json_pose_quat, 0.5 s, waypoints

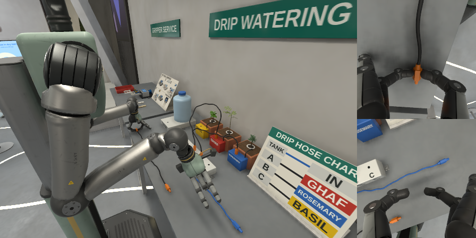R 400 -332 937, 43 -13 -89, -29 -96 0, 28, tips 0 -23 129, 23 103 129, 0 22 130, -23 102 129. L 299 408 804, 1 3 -100, -100 -1 -1, 11, tips 0 17 128, 23 -96 135, 0 -12 130, -23 -94 136. Base. Camera 115 -714 1452, 38 80 -46, 90 -44 -3
{"right": {"position": [0.400, -0.332, 0.937], "rotation": [0.034, 0.963, -0.144, 0.227], "gripper": 0.028, "thumb": [0.000, -0.023, 0.129], "index": [0.023, 0.103, 0.129], "middle": [0.000, 0.022, 0.130], "ring": [-0.023, 0.102, 0.129]}, "left": {"position": [0.299, 0.408, 0.804], "rotation": [0.015, -0.711, 0.703, 0.007], "gripper": 0.011, "thumb": [0.000, 0.017, 0.128], "index": [0.023, -0.096, 0.135], "middle": [0.000, -0.012, 0.130], "ring": [-0.023, -0.094, 0.136]}, "base": [0.000, 0.000, 0.000]}

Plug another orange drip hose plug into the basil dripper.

{"right": {"position": [0.401, -0.332, 0.937]}, "left": {"position": [0.309, 0.396, 0.840], "rotation": [0.053, -0.714, 0.699, 0.003], "gripper": 0.000, "thumb": [0.000, 0.014, 0.127], "index": [0.023, -0.098, 0.133], "middle": [0.000, -0.007, 0.128], "ring": [-0.023, -0.097, 0.133]}}
